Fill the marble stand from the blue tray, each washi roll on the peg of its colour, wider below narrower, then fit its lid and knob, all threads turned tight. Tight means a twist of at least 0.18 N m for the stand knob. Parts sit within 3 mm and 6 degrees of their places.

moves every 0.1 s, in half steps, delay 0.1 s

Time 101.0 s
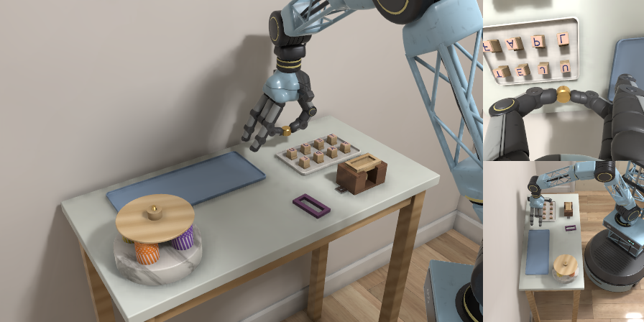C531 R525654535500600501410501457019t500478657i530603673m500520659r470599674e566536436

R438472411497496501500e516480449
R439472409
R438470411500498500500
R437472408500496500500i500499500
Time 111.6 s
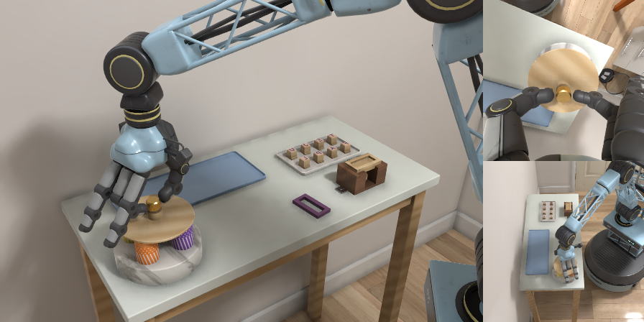C531 R459640439500600500448500415032t500472658i530619662m500526660r470625657e566533420

R500500500500414500500
R500500500500414500500
R502500501500414500500
R500500500500416500500
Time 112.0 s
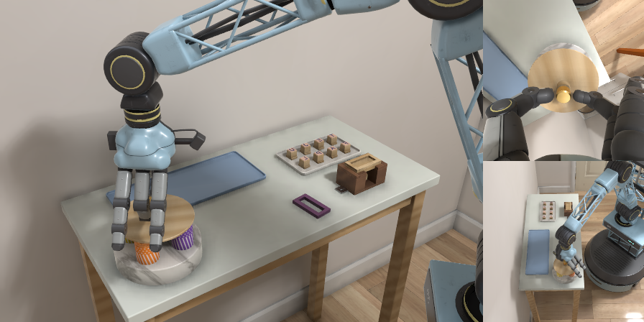C531 R459641439500600500510500400032t500472658i530619662m500526660r470625657e567533423

R500500500500416500500
R500500500500420500500
R502498501500430500500
R500498500500446500500
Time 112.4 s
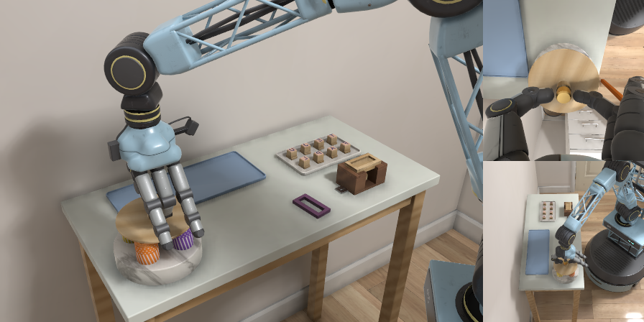C531 R459641439500600500564500424032t500472658i530619662m500526660r470625657e568533426

R500500500500466500500
R500500500500482500500
hold
hold
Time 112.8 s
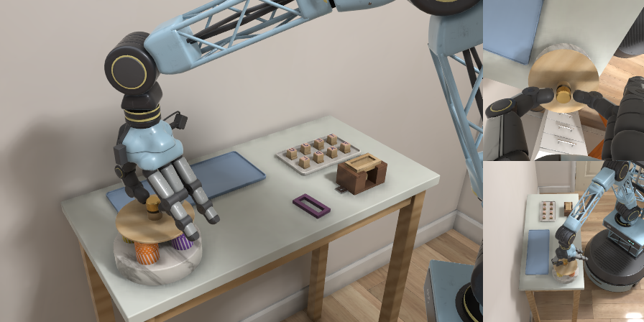C531 R459640439500600500580500441032t500472658i530619662m500526660r470625657e568534427

hold
Rt500503500m500496500
Rt500505500m500495500
R498500499500502500500m500495500
Rt500504500m500495500
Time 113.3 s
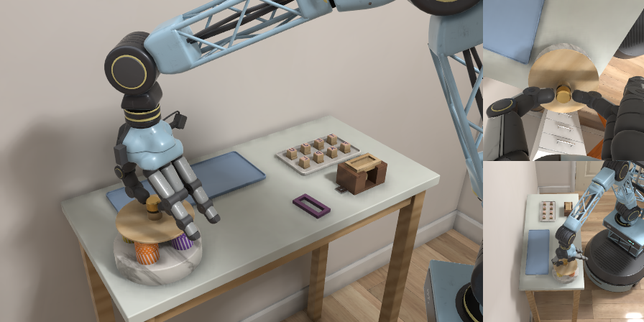C531 R459640439500600500580500440025t500474658i530619662m500523660r470625657e568534427

R498498499500504500500t500499500m500499500
R500498500500508500500t500503497i500504496m500490495r500497502
R500500500500518500500t500509494i500501499m500481489r500494505
R499500502500534500500t500515491i500497503m500474484r500493506
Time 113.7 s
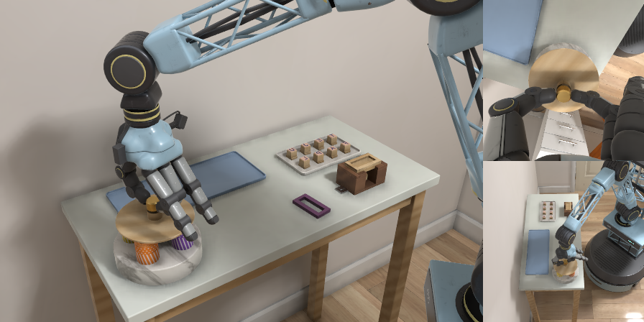C531 R459640439500600500577500436022t500476657i530618663m500521660r470623659e568534426

R499498502500558500500t500513493i500495504m500476486r500492506
R499498502500576500500t500514493i500494504m500476486r500492506
R499498502500586500500t500514494i500494504m500476487r500492506
R499496502500588500500t500513494i500495503m500477488r500492505
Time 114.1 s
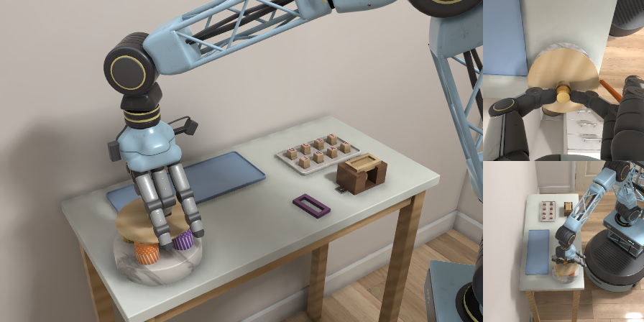C531 R459641439500600500542500409019t500477656i530612668m500520659r470614666e567533424

R499498502500588500500t500512494i500494504m500478488r500492505
R499498502500588500500t500511494i500493504m500478488r500492505
R499498502500588500500t500510495m500480489r500492505
R499498502502586501500i500496502m500480490r500492504
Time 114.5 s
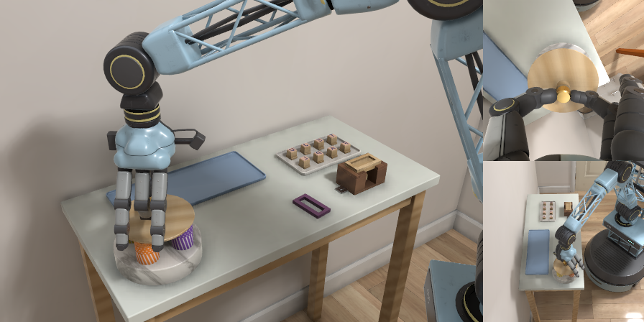C531 R458640439500600499478499403019t500478657i530604672m500520660r470604672e566533421

R499498502501586498500i500496502m500481490
R499498502500586500500i500496502
R499500502500586500500t500509495i500496502r500496501
R500498500500588500500t500509496i500497501m500482491
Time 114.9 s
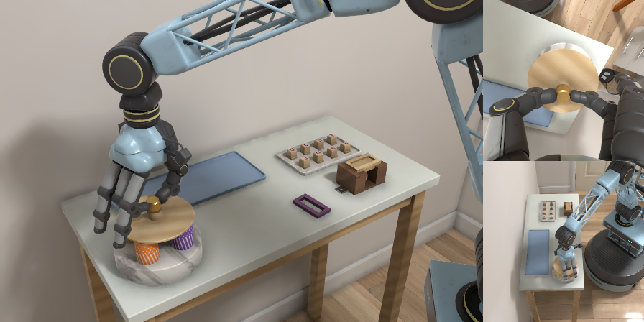C531 R458640439500600500424500435019t500477657i530600674m500520660r470597675e566533417

R499500502500588500500i500497501r500498501
R499498502500586500500
R499498502500586500500i500497501
R499500502498588499500
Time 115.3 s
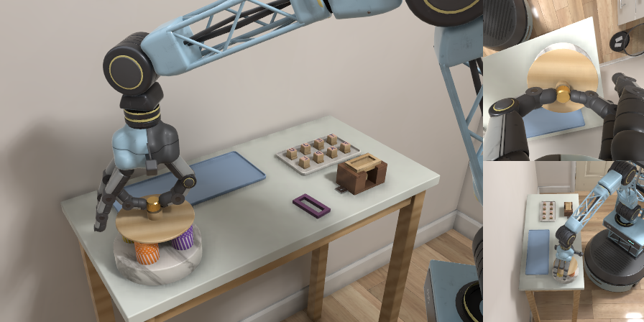C531 R458640439500600500400500494019t500477657i530596676m500520660r470595676e565533414

R500500500500588500500
R500500500500586500500
R502498501500586500500
R500500500498586499500m500484491
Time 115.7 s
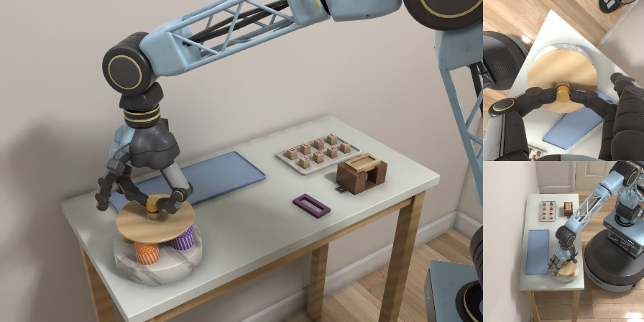C531 R458640439500600500417500556019t500477657i530594676m500519660r470595676e565533411

R500500500500586500500
R500500500500586500500
R500500500500588500500
R500500500498588499500
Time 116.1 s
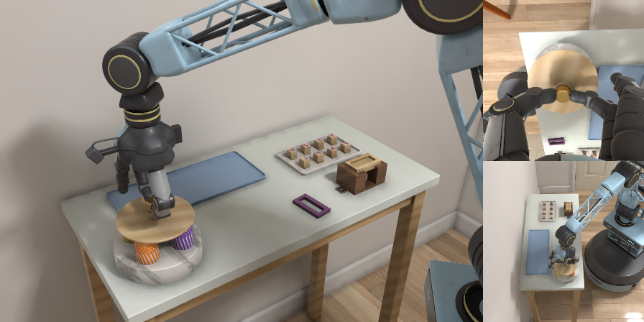C531 R458641439500600500467500594019t500477657i530594676m500519660r470595676e564533408

R500500500500586500500
R500500500500586500500
R500498500501586498500
R500500500501586498500
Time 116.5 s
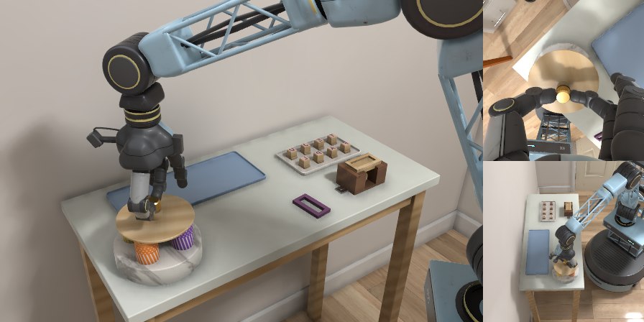C531 R459641439500600500530500595019t500477657i530594676m500519660r470595676e563533405

R500500500500586500500
R500500500500588500500
R500500500500586500500
R500500500500578500500
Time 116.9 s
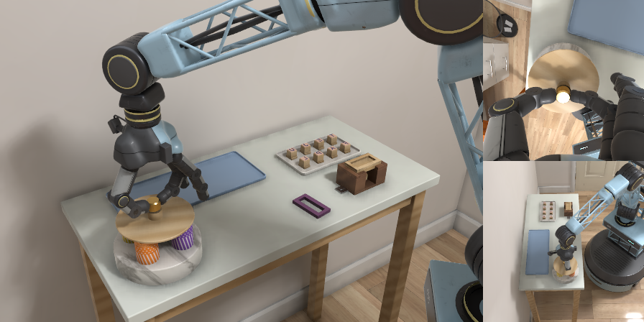C531 R459641439500600500582500558019t500477657i530594676m500520660r470595676e562534402

R498500499500568500500
R498500499500548500500
R498500499500528500500
R500500500498514499500m500482491
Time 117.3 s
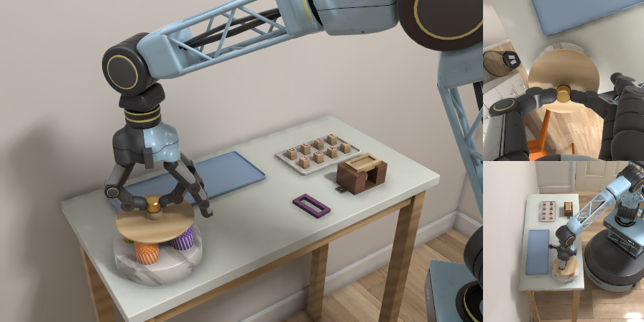C531 R459641439500600500598500518019t500477657i530594676m500520660r470595676e561534399

hold
hold
Rt500506497m500489495
R499498502500498500500t500501499m500498499
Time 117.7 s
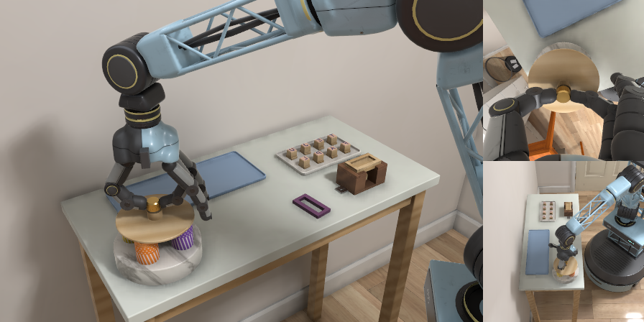C531 R459641439500600499599500514019t500477657i530594676m500520660r470595676e561534399

Rt500499500m500500501
R499500502500494500500m500500499
R499500502500482500500t500499500m500500499
R499500502500466500500t500499500m500500499
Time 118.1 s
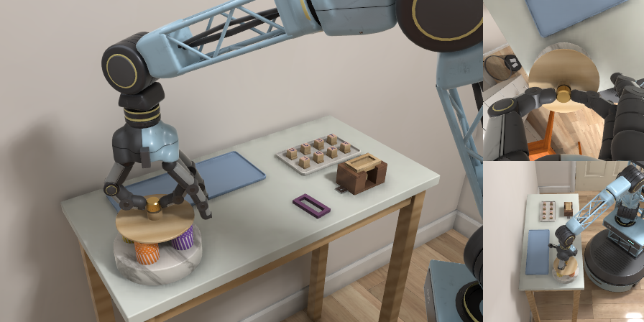C531 R458641439500600500598500520023t500476657i530594676m500522660r470595676e561534400

R500498500502442501500t500495500m500503499
R500500500502424501500t500494501i500514493m500505500r500514493
R500500500500414500500t500495500i500517491m500505500r500520489
R499500502500412500500t500499500i500517490m500503500r500523486
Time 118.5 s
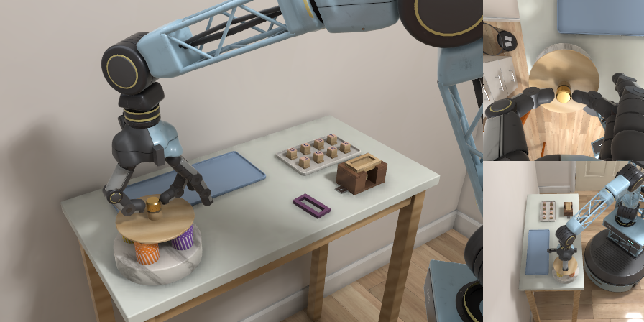C531 R458641440500600500575500566032t500471658i530605671m500526660r470606671e562534403

R500498500500412500500i500516489m500501500r500515489
R501500498500414500500i500514490m500499500r500510492
R500500500500414500500i500511492r500505496
R500500500500412500500r500503497
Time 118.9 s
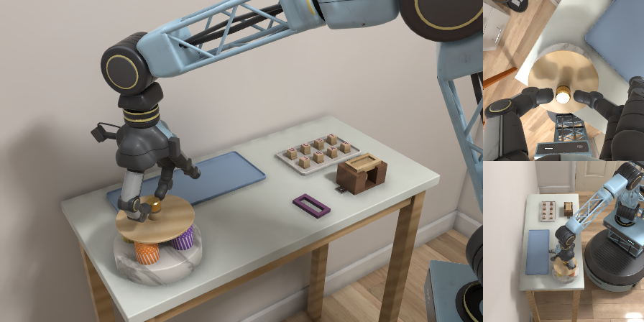C531 R458641440500600500520500598032t500471657i530623659m500527660r470620661e563533406

R500498500500412500500i500502498r500505496
R500500500498414499500
R502500501500414500500i500502498
R500500500499412502500i500503497
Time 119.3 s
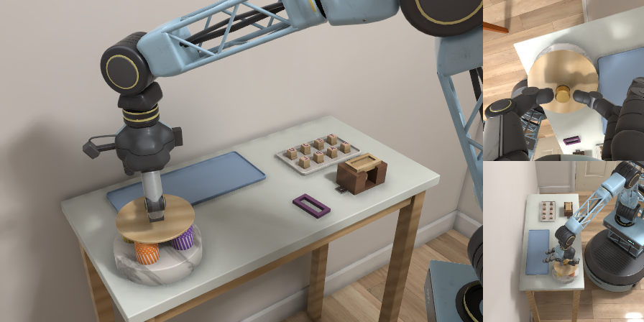C531 R458641440500600500457500590032t500471657i530622659m500526660r470624657e564533409

R500498500499412502500
R499500502500414500500
R500500500500414500500
R501500498500412500500
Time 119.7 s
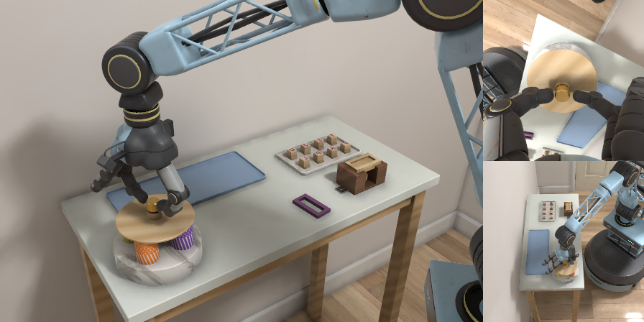C531 R458640439500600500411500546032t500471657i530622659m500526660r470624657e565533413

R502500501500412500500
R500500500500414500500i500504496
R500500500500414500500
R500500500500412500500
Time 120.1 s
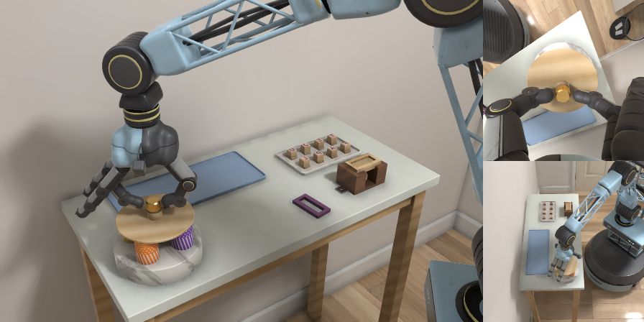C531 R458640439500600500402500482032t500471657i530622659m500526660r470624657e565533416

R500500500500412500500
R500500500500414500500
R500500500500414500500
R500500500500412500500
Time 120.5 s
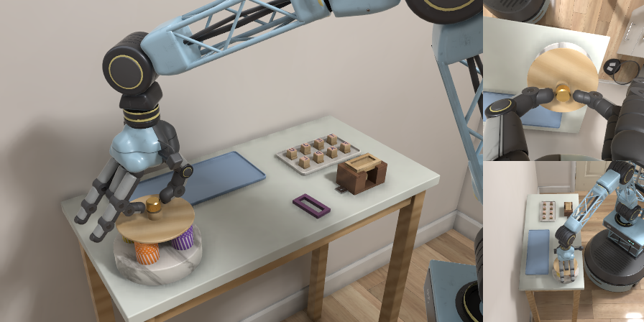C531 R458640439500600500432500426032t500471657i530622659m500526660r470624657e566533419

R500500500500412500500
R500500500500414500500
R502500501500414500500
R502500501500412500500
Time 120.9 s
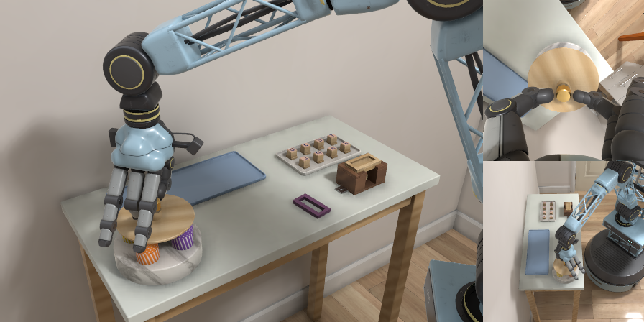C531 R458641439500600500491500400032t500471657i530622659m500526660r470624657e567533422

R500498500500412500500
R500500500500414500500
R500500500500414500500
R500500500500412500500
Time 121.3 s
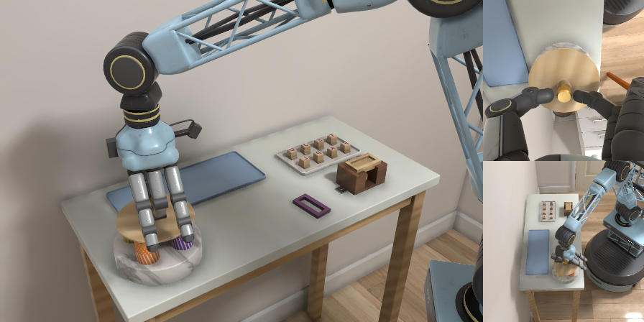C531 R458641439500600500553500415032t500471657i530622659m500526660r470624657e567534426

R500500500500418500500
R500500500500430500500
R500500500500446500500
R500500500500466500500
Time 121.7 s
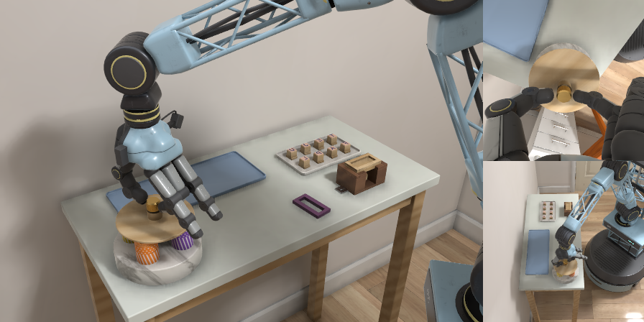C531 R458640439500600500588500453032t500471657i530622659m500526660r470624657e568534429

R500500500500482500500
hold
hold
hold
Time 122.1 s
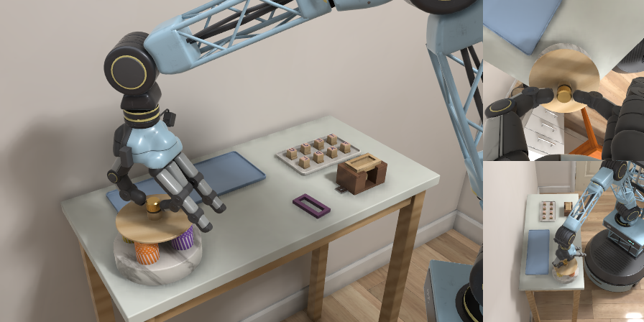C531 R458640439500600500592500461032t500471657i530622659m500526660r470624657e568534429

Rt500503500i500502498m500497500
R501500498500502500500t500505500m500495500
hold
R501498498500502500500i500503497m500495500
R500498500500504500500t500503500m500501500
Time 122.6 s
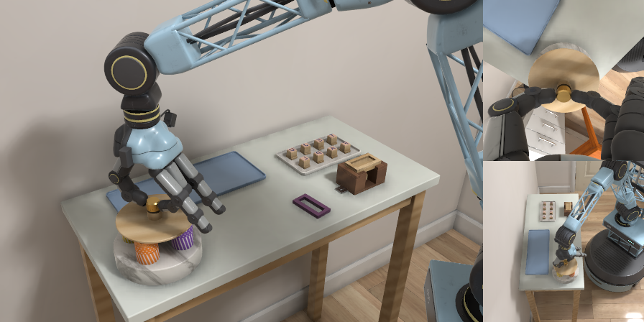C531 R458640439500600500591500460024t500475658i530621660m500523660r470624657e568534429

R500500500500508500500t500501499i500503497m500495498r500499500
R500500500500518500500t500507496i500500499m500486492r500495504
R502500501500534500500t500512493i500497502m500476487r500493506
R500500500500558500500t500513493i500494505m500476486r500492506
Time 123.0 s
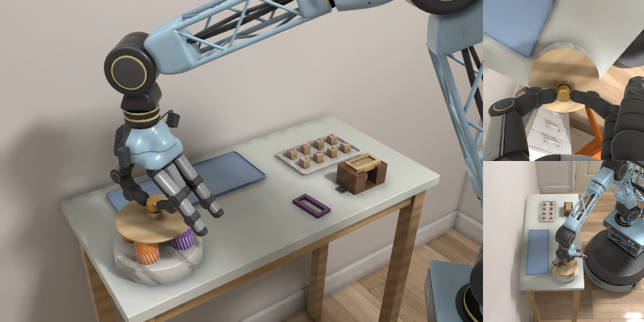C531 R459641439500600500585500447020t500477657i530617664m500520659r470621660e568534428

R500498500500576500500t500515493i500495504m500475487r500492506
R499498502500586500500i500496503m500476487r500492506
R500498500500588500500t500514493i500497502r500492505
R500498500500588500500t500513493i500497502m500478488r500492505
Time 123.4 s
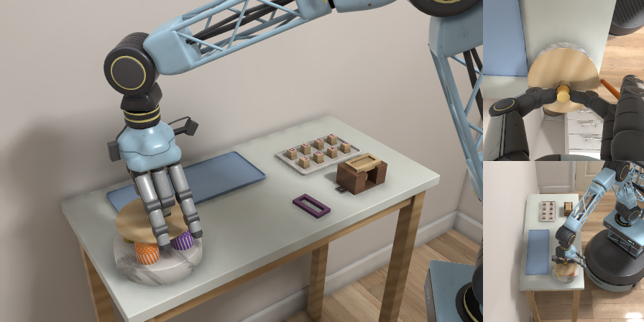C531 R458641439500600500540500408019t500477657i530610669m500520659r470611668e567533425

R500498500500588500500t500512494i500498501m500479489r500492505
R500498500500586500500i500498501m500480489r500492505
R500498500500586500500t500511495i500497502m500480490r500492505
R500500500500588500500i500496502m500481490r500493504
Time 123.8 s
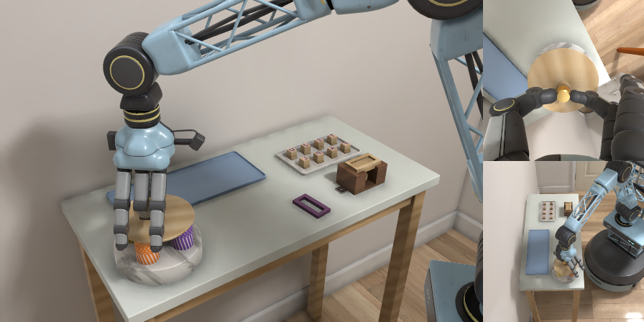C531 R458641439500600500476500403019t500477657i530607670m500520659r470601673e567533421

R500500500500588500500t500510495i500496502m500481491
R500500500500588500500m500482491
R500500500500588500500i500496502
R500500500500586500500i500496502r500499500
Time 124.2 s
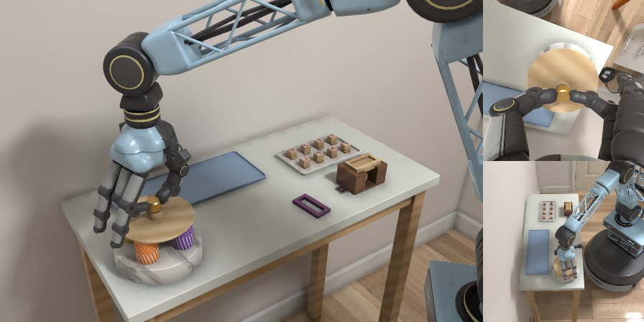C531 R458641439500600500422500437019t500477657i530603673m500520660r470597676e566533418

R500500500500586500500i500496502m500483491
R500500500500588500500i500496502r500499500
R500500500501588498500r500498500
R500500500501588498500
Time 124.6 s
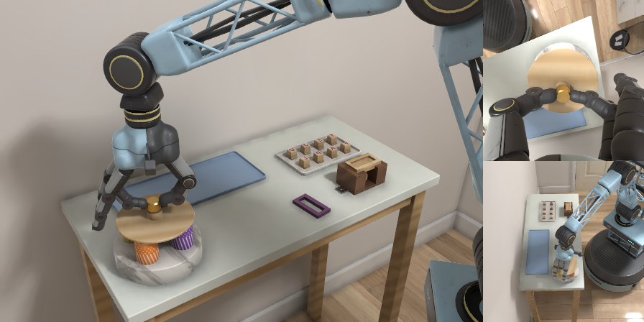C531 R458641439500600500400500497019t500477657i530598675m500520660r470595676e565533415

R500500500500588500500
R500500500500586500500
R500500500500586500500
R500500500500588500500
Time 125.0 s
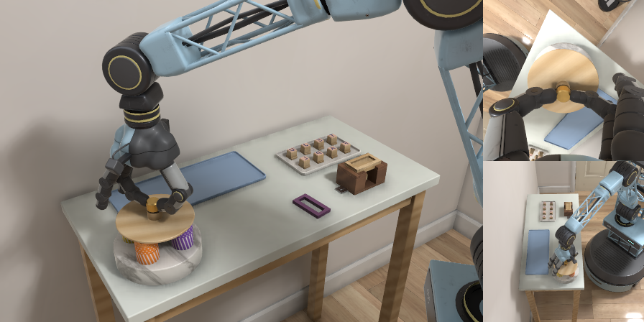C531 R458641439500600500419500558019t500477657i530598675m500520659r470594676e565533412

R500500500500588500500e495502478
R500500500500588500500
R500500500500586500500
R500500500500586500500
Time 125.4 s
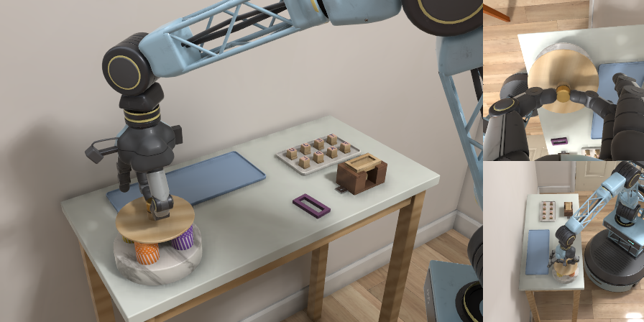C531 R459641439500600500470500596019t500477657i530598675m500520659r470594676e564533408

R500500500500588500500
R500500500498588499500
R498500499498588499500
R498500499500588500500
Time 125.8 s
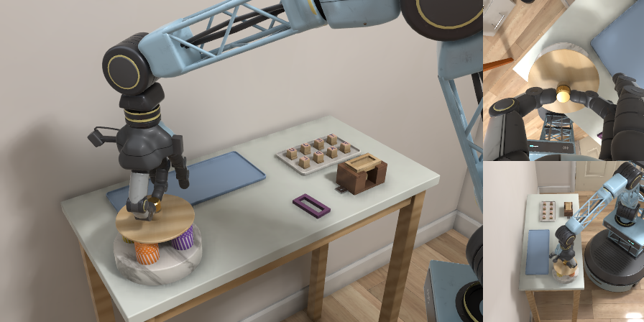C531 R459641439500600500535500594019t500477657i530598675m500520659r470594676e563534405

R500500500500586500500
R500500500500586500500
R500500500500588500500
R500500500501588498500
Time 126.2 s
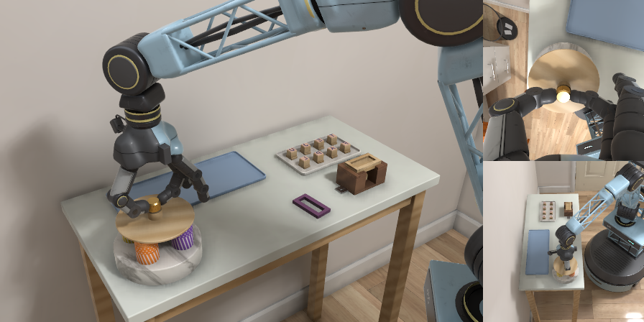C531 R459641439499600500584501554019t500477657i530598675m500520659r470594676e562534401

R500500500501582498500
R500500500500572500500
R500500500500556500500
R499500502500536500500
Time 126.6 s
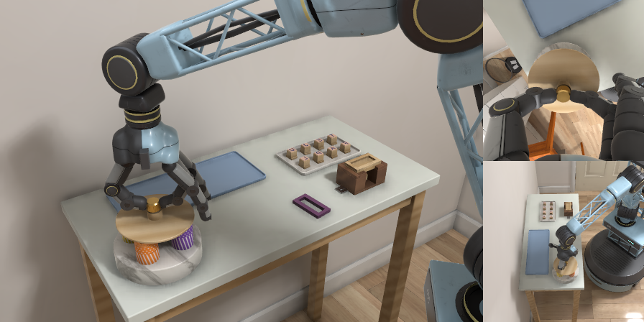C531 R459641439500600500600500504019t500477657i530598675m500520659r470594676e561535398

R500500500500520500500
hold
hold
Rt500508496i500499500m500486493
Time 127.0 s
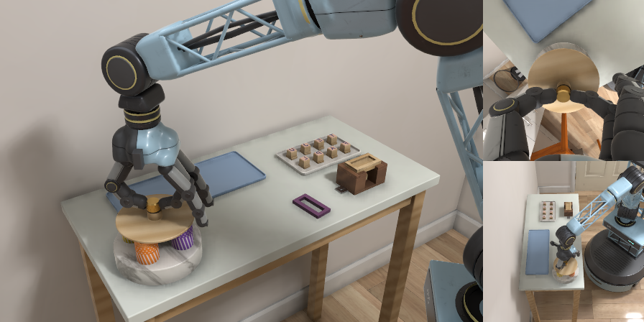C531 R459641439500600500600500495019t500477657i530597676m500520659r470594676e561535397

Rt500503499m500494498
R499498502500498500500t500499500i500501500m500499500
R499498502500494500500i500501500m500501500
R500500500500482500500t500499500
R500500500500466500500m500500499
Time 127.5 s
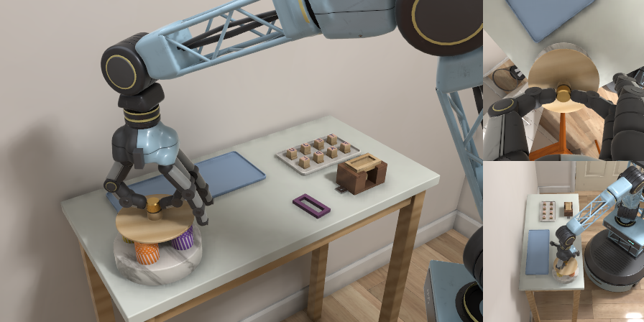C531 R459641439500600500600500501023t500476657i530598675m500522660r470594676e561535398

R500500500500444500500t500497500i500503498m500502500r500504498
R499500502499424502500t500495500i500510494m500505499r500511495
R499500502499414502500t500495500i500516491m500505500r500520489
R500500500500412500500t500498500i500516490m500503500r500517490
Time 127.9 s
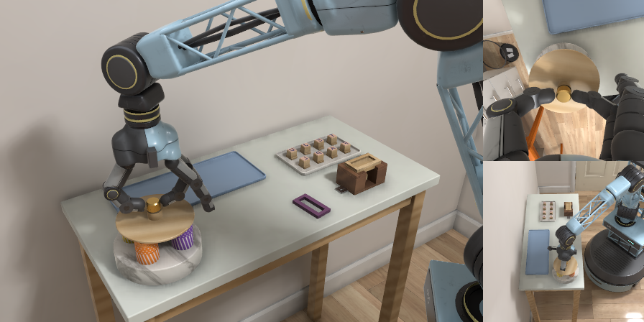C531 R458641440500600500587500550031t500472657i530607670m500526660r470604671e562534401

R501500498500412500500i500514490r500515490
R500500500500412500500i500510492r500511492
R502500501500412500500i500510492r500509493
R500500500500412500500i500505496r500506495
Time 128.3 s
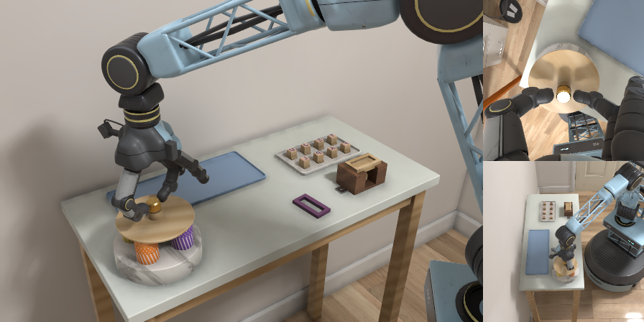C531 R458641439500600500538500592032t500471657i530622660m500527660r470621660e563534405

R500498500500412500500i500503497
R499498502500412500500r500502498
R500500500500412500500
R500500500499414502500
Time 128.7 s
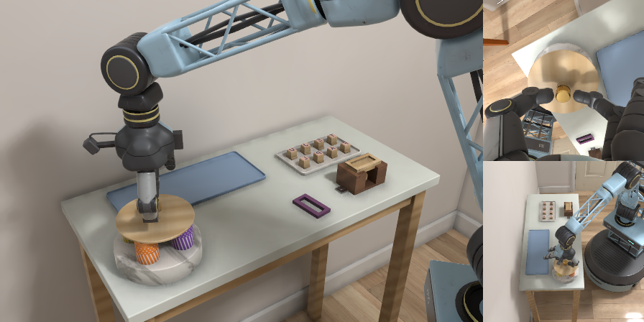C531 R458641439500600500474500596032t500471657i530624657m500527660r470624657e563533408

R500500500500414500500
R502500501500412500500
R500500500500412500500
R500498500500412500500
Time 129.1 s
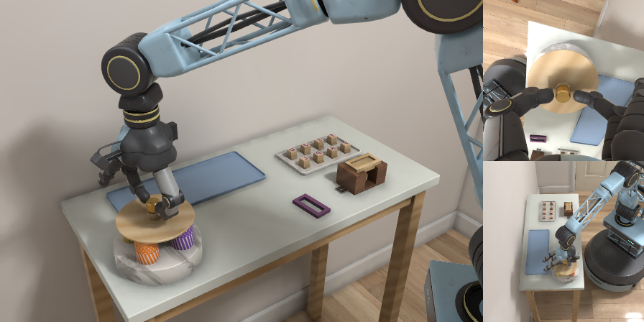C531 R458641439500600500421500561032t500471657i530625657m500527660r470624657e564533411

R500500500500412500500
R500502500500414500500
R502500501500414500500
R500500500500412500500
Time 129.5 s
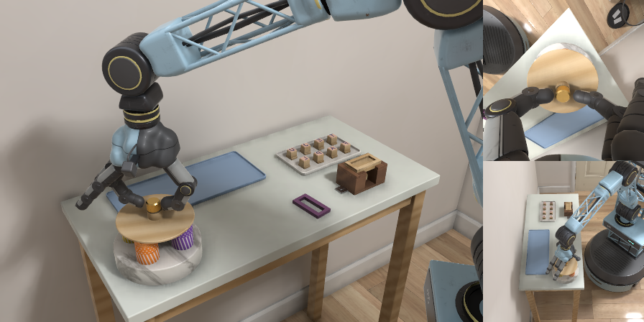C531 R458641439500600500400500500032t500471657i530625657m500527660r470624657e565533414

R500500500500412500500
R500500500500412500500
R500500500500412500500
R500500500500414500500
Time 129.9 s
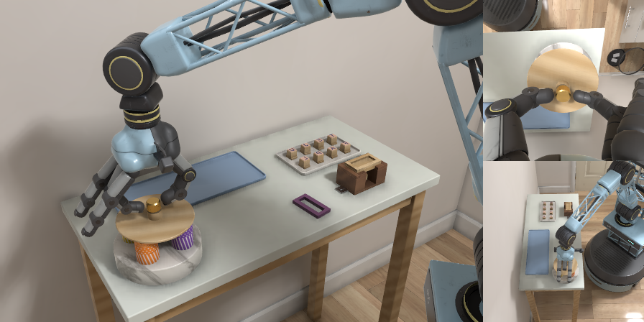C531 R458641439500600500421500439032t500471657i530625657m500527660r470624657e566533418

R500500500500414500500
R502500501500412500500
R502500501500412500500
R500500500500412500500
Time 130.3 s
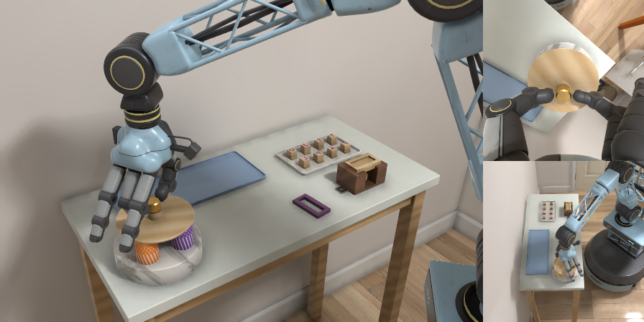C531 R458641439499600500474500403032t500471657i530625657m500527660r470624657e567533421

R500500500500412500500
R500500500500414500500
R500500500500414500500
R500498500500412500500
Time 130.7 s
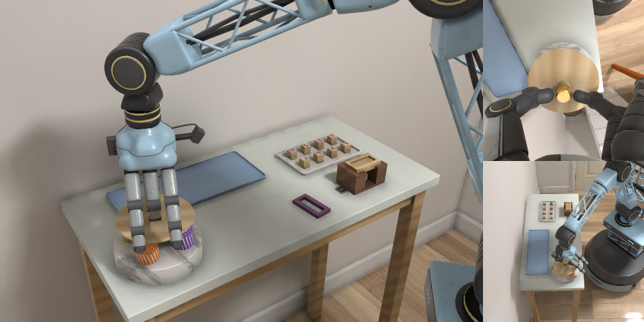C531 R458641439500600500538500407032t500471657i530625657m500527660r470624657e567533424

R500498500500412500500
R500500500500418500500
R500500500500428500500
R500500500500444500500
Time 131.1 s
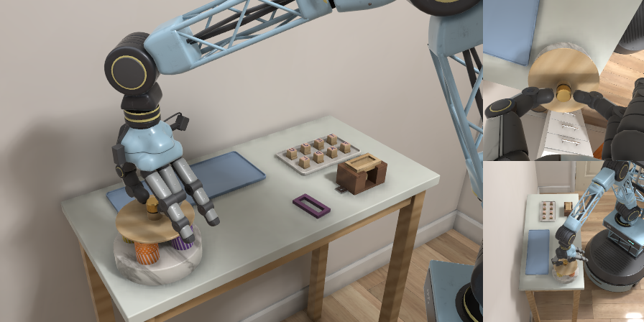C531 R458641439500600500584500445032t500471657i530625657m500527660r470624657e568534428

R500500500500464500500
R500500500500480500500
hold
hold
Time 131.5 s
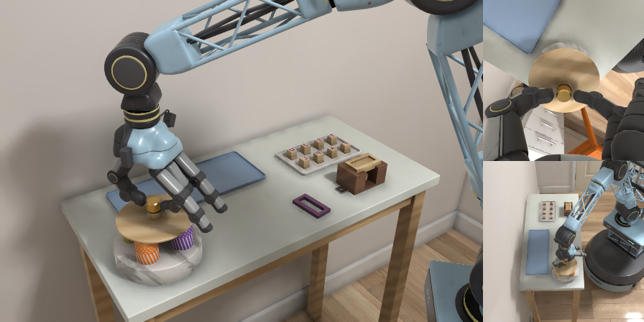C531 R458640439500600500592500462032t500471657i530625657m500527660r470624657e568534429

hold
Rt500503500m500497500
R500502500500502500500t500505500m500495500
hold
R500500500500502500500m500495500
